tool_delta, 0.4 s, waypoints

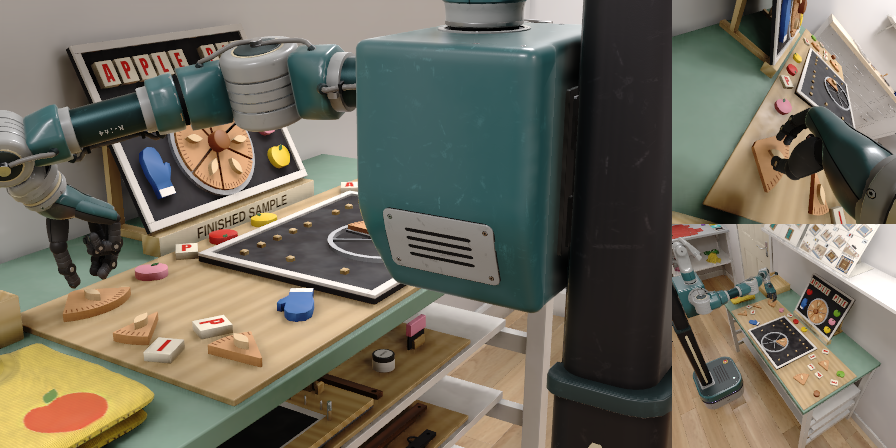R -343 423 1130, 2 100 1, 60 -2 80, 25, tips 15 27 125, 24 66 125, 7 66 125, -10 40 66, -22 39 60. Base. Camera 480, -1 30 95, 100 2 0

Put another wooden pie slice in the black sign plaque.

R492496507500500500501t500500500i500500500m500501500r500500499l500500500 B500500500
